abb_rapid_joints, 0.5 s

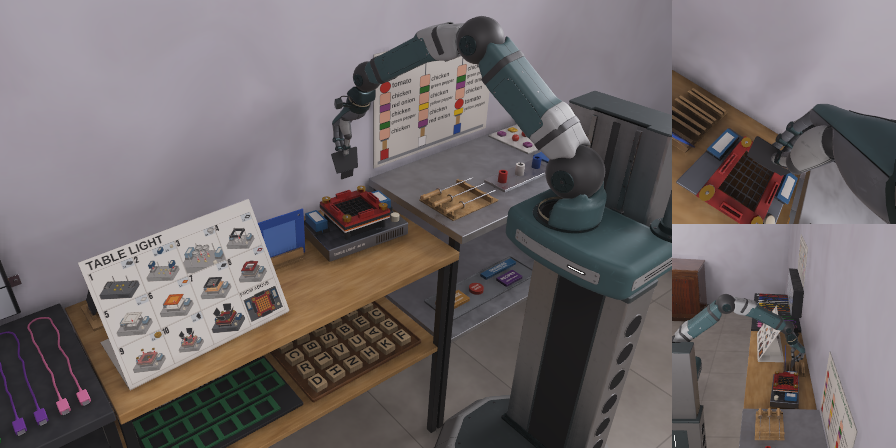R joints 80 42 79 36 19, 198 -631 264, 16 24 -96, -10 -96 -26, 0, tips 15 41 124, 24 53 125, 6 54 125. Torso joints 733. Base. Camera 1102 653 1033, -47 -70 -54, -82 58 -3
MoveAbsJ [79.9,42.2,79.0,35.7,19.2], vmax, fine, tool0;
g_MoveTo 0.0;
Set_thumb [14.7,40.8,123.7];
Set_index [23.8,52.5,124.7];
Set_middle [6.0,53.9,124.7];
Set_torso [732.8];
Set_base [0.0,0.0,0.0];

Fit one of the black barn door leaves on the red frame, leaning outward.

MoveAbsJ [80.9,47.9,74.6,32.4,19.3], vmax, fine, tool0;
Set_thumb [16.2,54.1,118.8];
Set_index [21.9,45.4,121.9];
Set_middle [5.5,47.4,121.5];
Set_base [0.4,0.0,0.0];
